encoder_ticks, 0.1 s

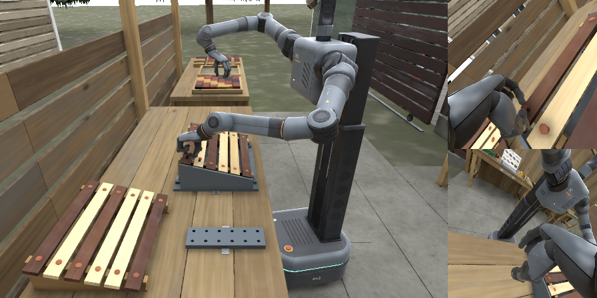R joints 101 98 -103 97 139 -104 -124, 418 -420 291, 0 1 -100, -77 64 1, 43, tips 17 17 124, 26 77 125, 6 76 125, -15 77 121. L joints 36 57 -49 99 46 -36 19, 668 193 127, 23 -5 -97, -82 53 -22, 2, tips 17 -32 107, 25 -56 108, 6 -45 67, -13 -42 60. Torso joints 707. Base. Camera 692 1239 702, -15 -87 -47, -99 17 -1
3192,3164,877,3157,3626,864,640,43,17,17,124,26,77,125,6,76,125,-15,77,121,2459,2700,1495,3176,2569,1634,2261,2,17,-32,107,25,-56,108,6,-45,67,-13,-42,60,707,0,0,2048

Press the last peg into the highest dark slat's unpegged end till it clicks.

3190,3157,876,3150,3626,863,638,43,17,17,124,26,77,125,6,76,124,-15,76,121,2457,2678,1485,3143,2559,1653,2251,0,18,-34,107,25,-53,107,6,-45,67,-13,-42,60,707,0,0,2048
